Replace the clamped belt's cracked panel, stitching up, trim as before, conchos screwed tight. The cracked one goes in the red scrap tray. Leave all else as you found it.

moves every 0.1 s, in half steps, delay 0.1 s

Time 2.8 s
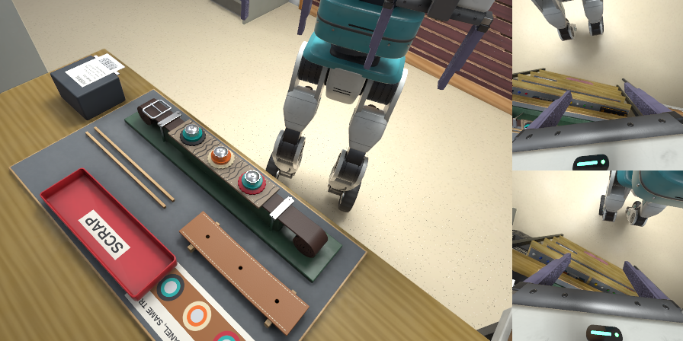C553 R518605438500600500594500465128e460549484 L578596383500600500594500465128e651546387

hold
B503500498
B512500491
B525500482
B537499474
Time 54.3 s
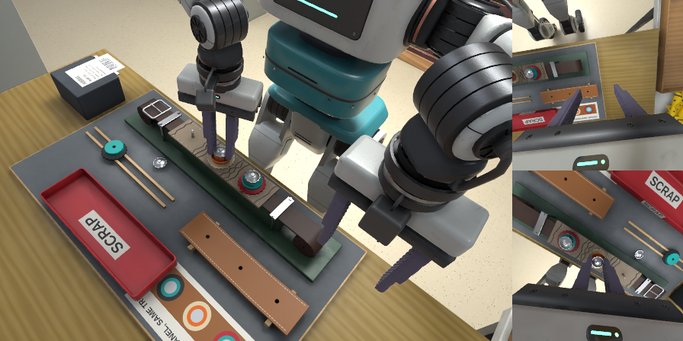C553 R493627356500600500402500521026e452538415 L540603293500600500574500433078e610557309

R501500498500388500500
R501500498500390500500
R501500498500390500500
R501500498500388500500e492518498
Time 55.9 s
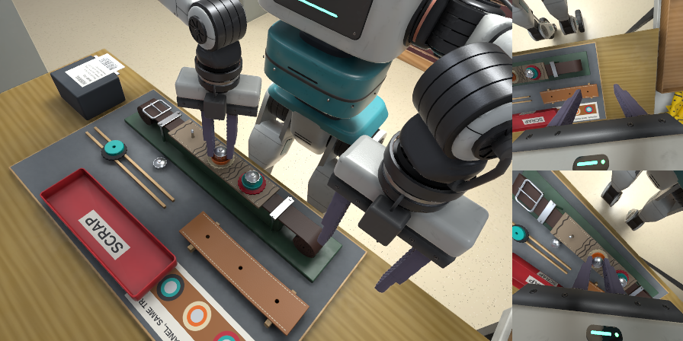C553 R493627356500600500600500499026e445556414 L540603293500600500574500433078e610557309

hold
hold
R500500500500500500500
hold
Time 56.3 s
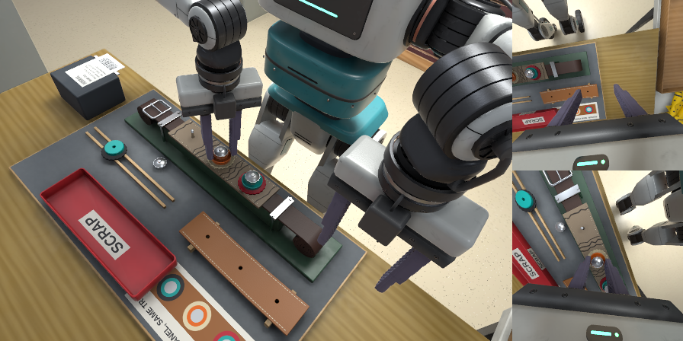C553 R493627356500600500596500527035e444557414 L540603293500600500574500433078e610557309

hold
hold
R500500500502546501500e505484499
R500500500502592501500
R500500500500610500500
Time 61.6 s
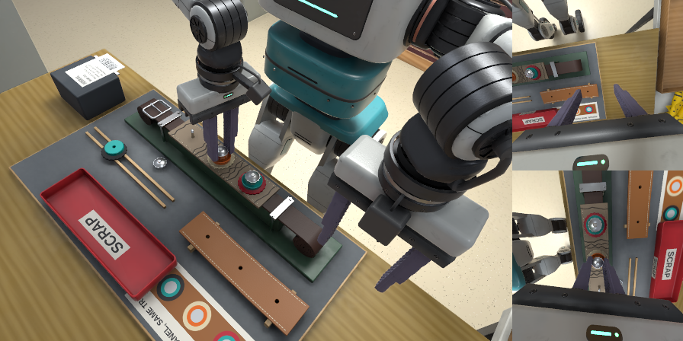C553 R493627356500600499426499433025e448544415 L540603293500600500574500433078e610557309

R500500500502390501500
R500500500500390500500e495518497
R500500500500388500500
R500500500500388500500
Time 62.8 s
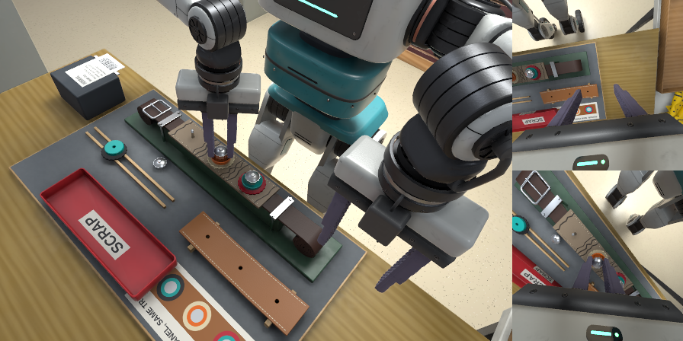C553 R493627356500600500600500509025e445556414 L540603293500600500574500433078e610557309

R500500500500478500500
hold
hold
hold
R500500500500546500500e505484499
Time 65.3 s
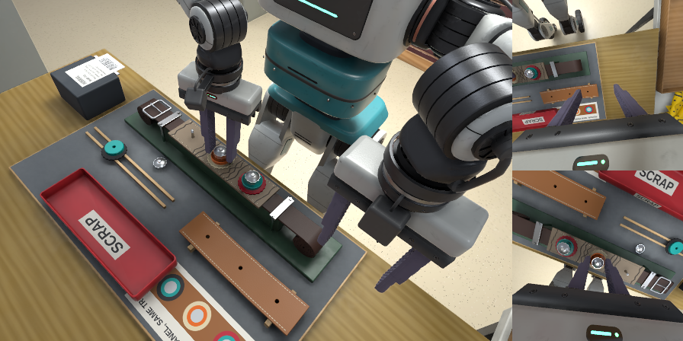C553 R493627356500600500416500554035e452537415 L540603293500600500574500433078e610557309

R500500500500610500500
R500500500500610500500
R500500500500612500500
R500500500500612500500
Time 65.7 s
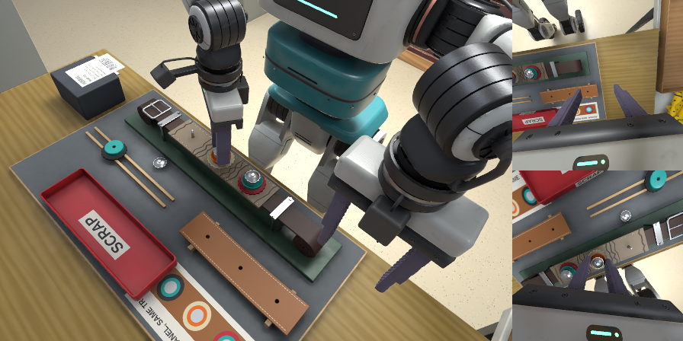C553 R493627356500600500494500600035e458530416 L540603293500600500574500433078e610557309

R500500500502602501500
R500500500502564501500
hold
hold
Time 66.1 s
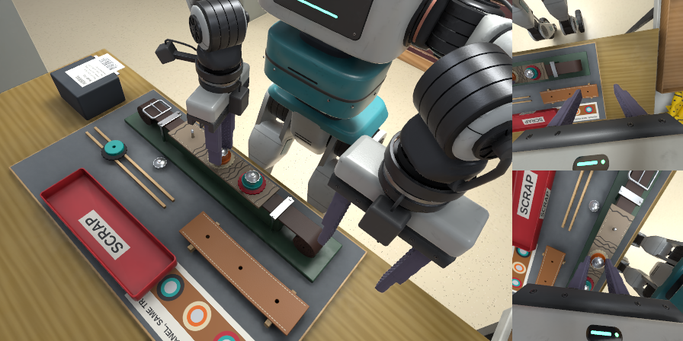C553 R493627356500600500542500591035e462526415 L540603293500600500574500433078e610557309

R499500502500500500484
hold
hold
hold
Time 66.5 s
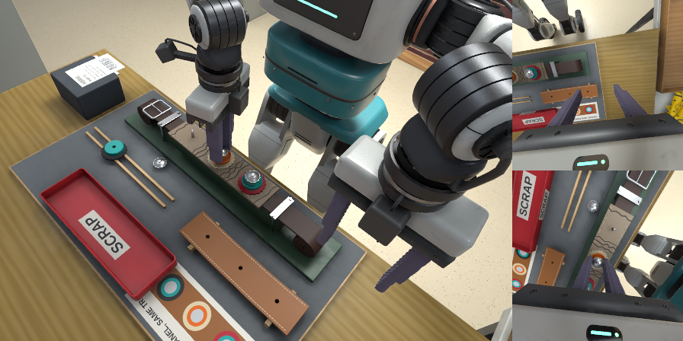C553 R493627356500600500542500591025e462526416 L540603293500600500574500433078e610557309

R500500500500492500500
R500500500500454500500
R500500500500412500500
R500500500500392500500e475524499
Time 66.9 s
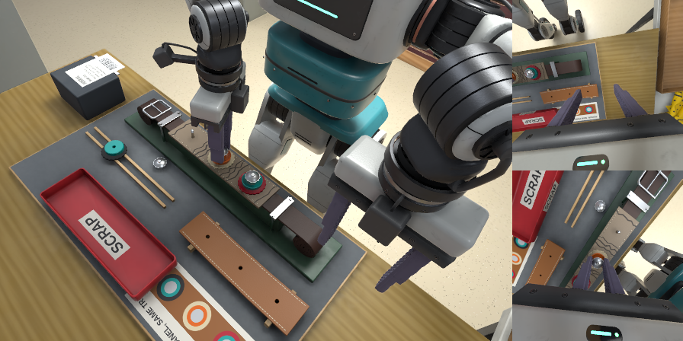C553 R493627356500600500520500598025e461527416 L540603293500600500574500433078e610557309

R500500500500388500500
R500500500500388500500
R500500500501390498500
R500500500501390498500
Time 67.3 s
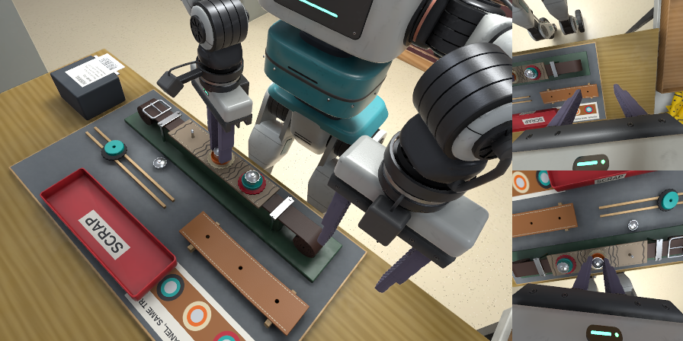C553 R493627356499600500441500580025e455533415 L540603293500600500574500433078e610557309

R500500500500390500500
R500500500500390500500
R500500500500388500500e488522500
R500500500501388498500
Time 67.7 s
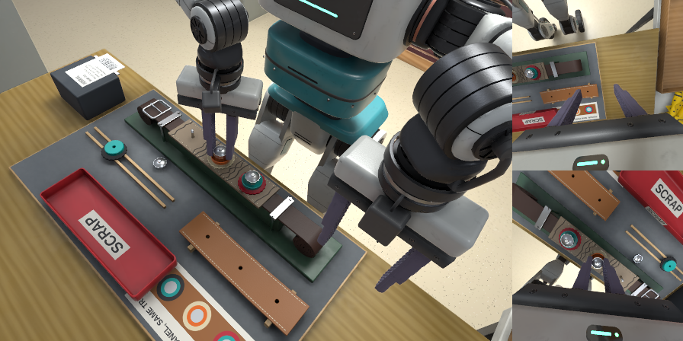C553 R492627356499600500401499511025e451539415 L540603293500600500574500433078e610557309

R502500501501390498500
R500500500500390500500
R500500500500388500500e491516499
R500500500500388500500
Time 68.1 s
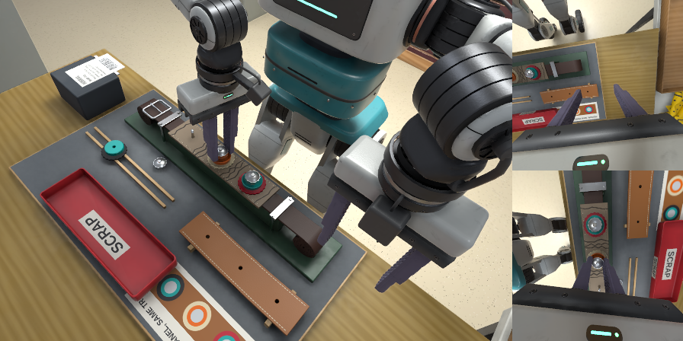C553 R493627356500600500426500433025e448545415 L540603293500600500574500433078e610557309

R500500500500390500500
R500500500500390500500
R501500498500388500500
R500500500500388500500
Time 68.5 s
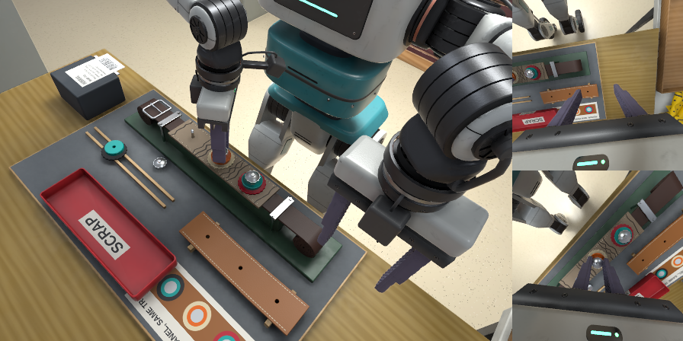C553 R493627356500600499499499400025e446549415 L540603293500600500574500433078e610557309

R500500500500390500500e499510497
R500500500500390500500
R500498500502388501500
R500500500500388500500
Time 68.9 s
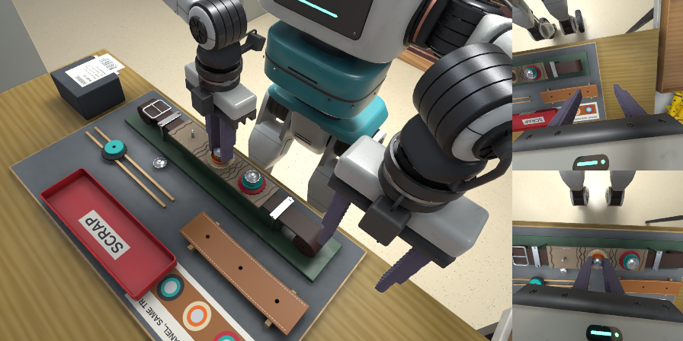C553 R493627356500600500574499433025e445552415 L540603293500600500574500433078e610557309

R500500500500390500500
R500500500500390500500
R500500500500396500500
R500496500500434500500
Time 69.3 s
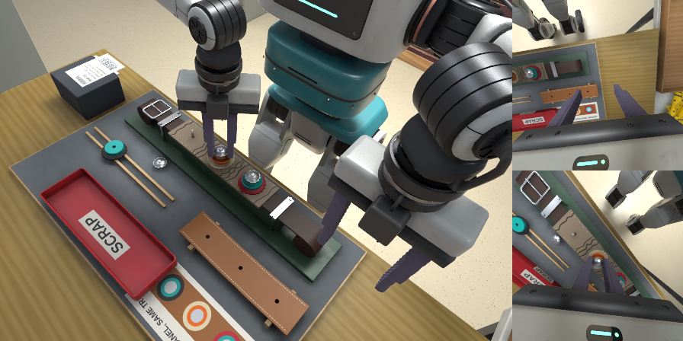C553 R493627356500600500600500509025e445557414 L540603293500600500574500433078e610557309

R500492500e503490499
R500492500
hold
R500500500500500500500
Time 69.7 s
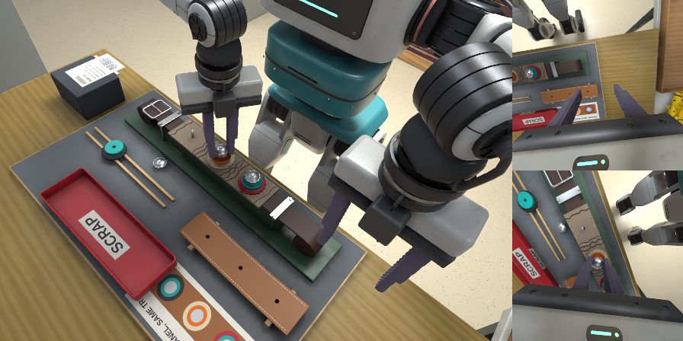C553 R493626356500600500596500527025e445556414 L540603293500600500574500433078e610557309

hold
R500498500
R500490500500504500500
R498480499500508500500
R487476499500518500500
R472478500500530500500
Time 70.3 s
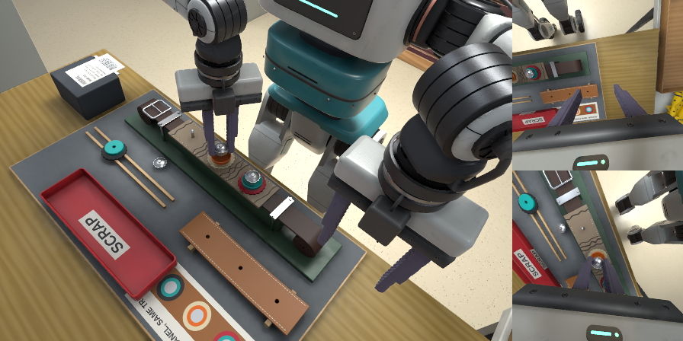C553 R492624356500600500597500525025e445555414 L540603293500600500574500433078e610557309

R457488498500536500500
R448496497500536500500
R442500495500536500500
R444502496502536501500
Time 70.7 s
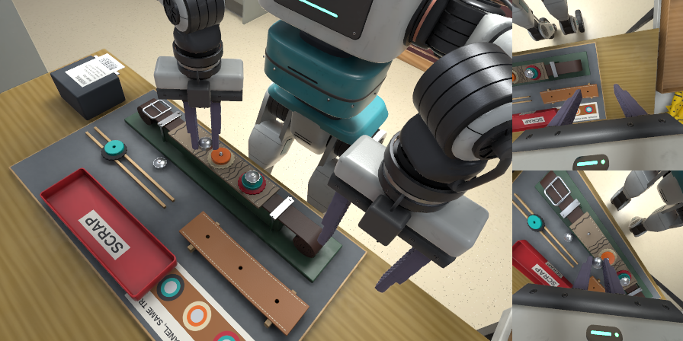C553 R484621356501600500600499500025e442554418 L540603293500600500574500433078e610557309

R448506497502536501500
R455512496499536502500
R464522497499536502500
R473530498500534500500
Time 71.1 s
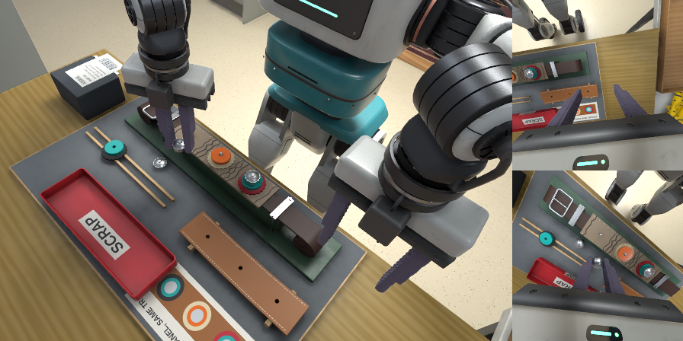C553 R473622355500600500596500473025e439555422 L540603293500600500574500433078e610557309

R484540500500534500500
R491548499499536502500
R498554499499536502500e498516499
R500558500500534500500e498516499
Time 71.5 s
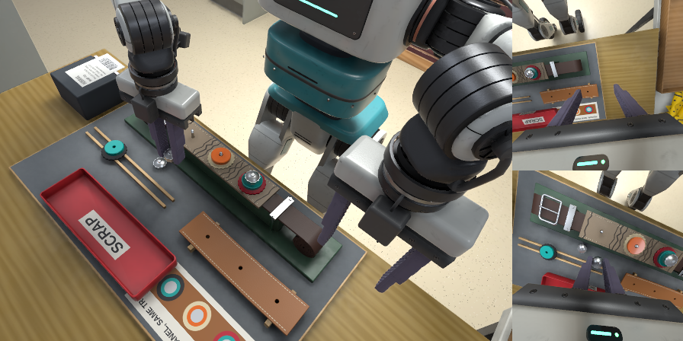C553 R469631355500600500586500448025e438559423 L540603293500600500574500433078e610557309

R500558500500524500500
R500556500500514500500
R500546500
R500530500500500500515
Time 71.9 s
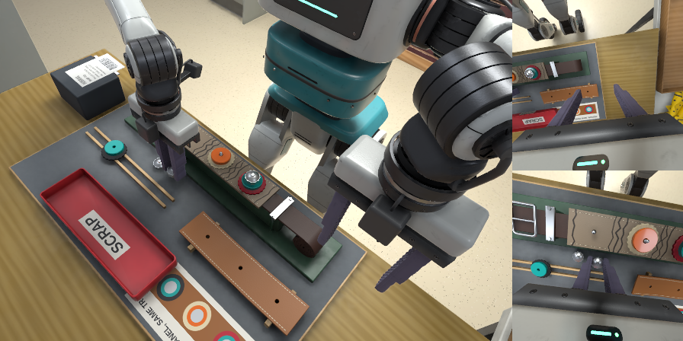C553 R469645355500600501574500433025e438564421 L540603293500600500574500433078e610557309

R500514500
hold
hold
hold
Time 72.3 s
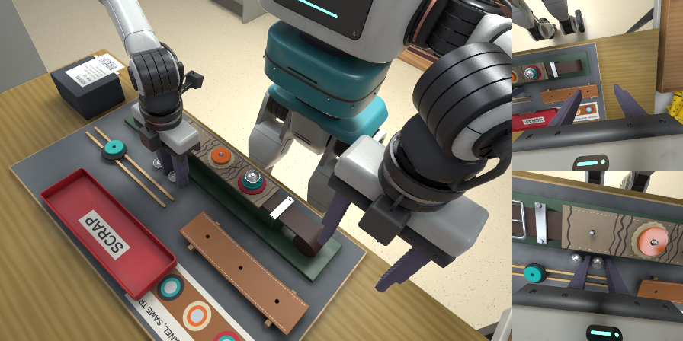C553 R469647355500600500574500433040e438565421 L540603293500600500574500433078e610557309

hold
R500488500
R500472500
R500448500
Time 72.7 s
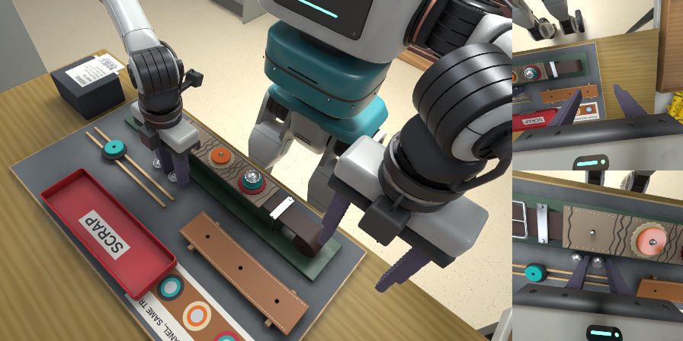C553 R469646355500600500574500433040e438565421 L540603293500600500574500433078e610557309

R501430498
R507416500
R516410500500500500525
R546428505
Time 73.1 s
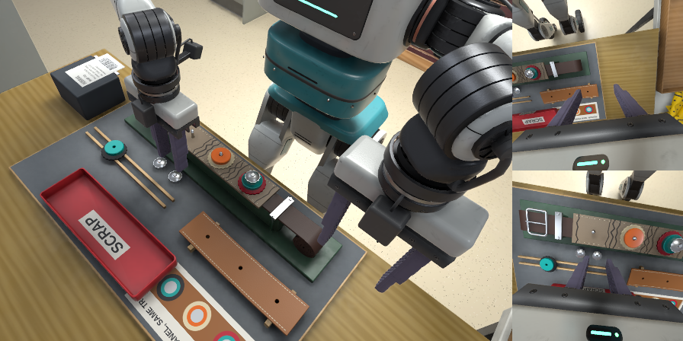C553 R469630355500600500574500433040e438558423 L540603293500600500574500433078e610557309

R576456506
R590480505
R587496506e529482468
R562504505
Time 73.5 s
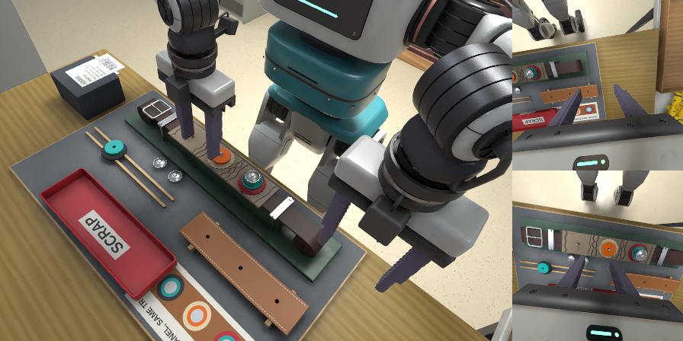C553 R486621356499600500574500433065e442552418 L540603293500600500574500433078e610557309

R533506503
R513506501
R505504499
R503502499
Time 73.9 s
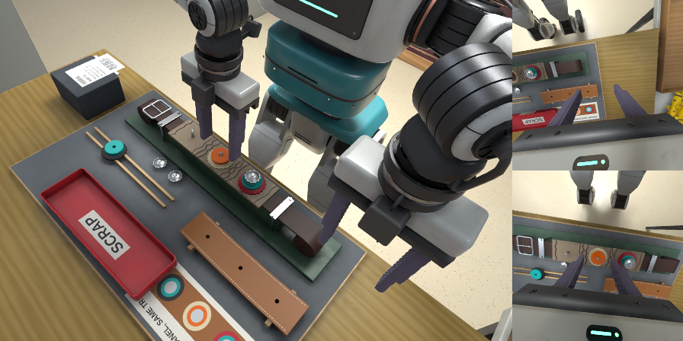C553 R492622356500600500574500433065e446551415 L540603293500600500574500433078e610557309

hold
hold
hold
R500510500
R500520500
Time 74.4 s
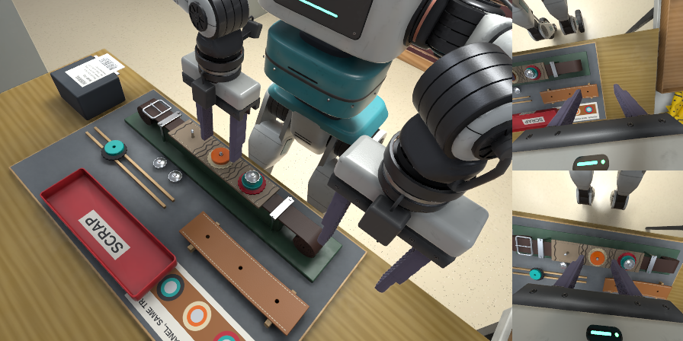C553 R493623356500600500574500433065e446551415 L540603293500600500574500433078e610557309

R500530500
R500536500
R500532500
R500520500
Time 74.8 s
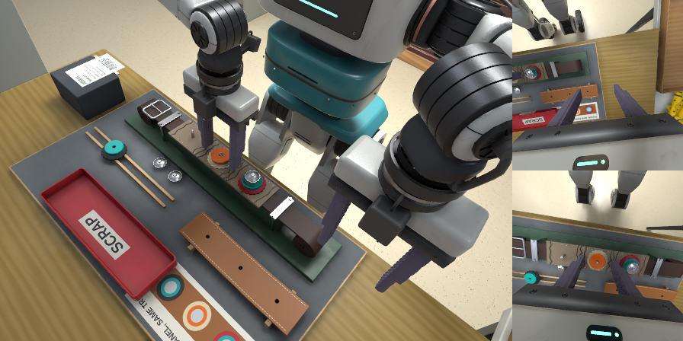C553 R493629356500600500574500433065e445554414 L540603293500600500574500433078e610557309

R500510500
hold
hold
R500500500500500500471
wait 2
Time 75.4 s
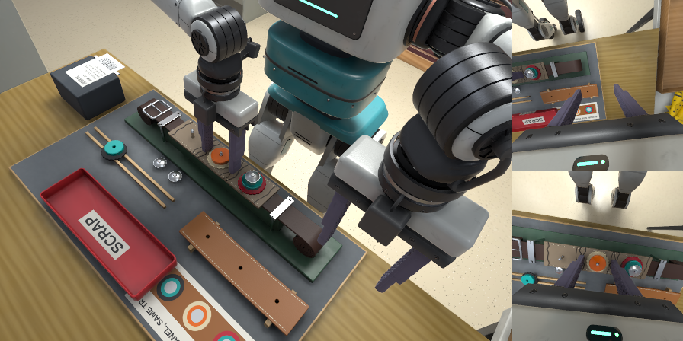C553 R493631356500600500574500433065e445555414 L540603293500600500574500433078e610557309

hold
hold
hold
R500496500
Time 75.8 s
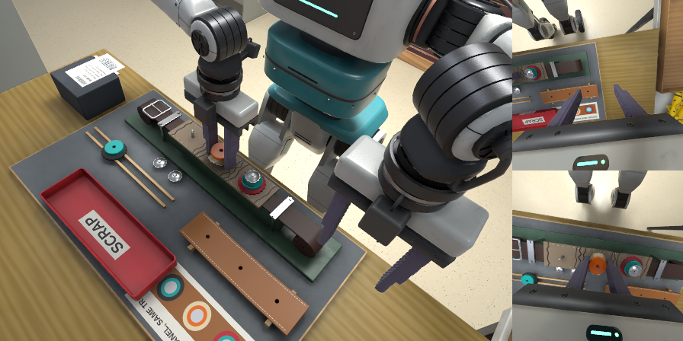C553 R493631356500600500574500433039e445555414 L540603293500600500574500433078e610557309

R500486500
R500474500
R500470500
R499474502
